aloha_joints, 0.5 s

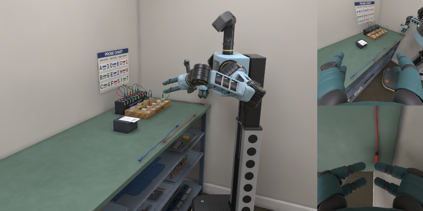R joints -51 18 67 117 53 -99 75, 98 -558 56, 0 0 -100, -43 -90 0, 15, tips 19 -16 109, 19 16 109, -19 16 109, -19 -16 109. L joints 139 106 -112 82 -37 103 -160, 360 462 392, 31 -86 -40, -94 -34 0, 112, tips 19 66 131, 19 -66 131, -19 -66 131, -19 66 131. Torso joints 773. Base. Camera 443 1759 685, 1 -96 -28, -100 -1 0
[2.420, 1.842, -1.946, 1.428, -0.647, 1.801, -2.797, 1.00, 0.019, 0.066, 0.131, 0.019, -0.066, 0.131, -0.019, -0.066, 0.131, -0.019, 0.066, 0.131, -0.890, 0.319, 1.165, 2.041, 0.929, -1.731, 1.312, 0.14, 0.019, -0.016, 0.109, 0.019, 0.016, 0.109, -0.019, 0.016, 0.109, -0.019, -0.016, 0.109, 0.773, 0.000, 0.000, 0.000]

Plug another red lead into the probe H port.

[2.421, 1.841, -1.945, 1.427, -0.646, 1.803, -2.795, 1.00, 0.019, 0.066, 0.131, 0.019, -0.066, 0.131, -0.019, -0.066, 0.131, -0.019, 0.066, 0.131, -0.815, 0.416, 1.037, 1.821, 0.879, -1.602, 1.288, 0.05, 0.019, -0.011, 0.108, 0.019, 0.010, 0.107, -0.019, 0.010, 0.107, -0.019, -0.010, 0.107, 0.772, 0.000, 0.000, 0.000]
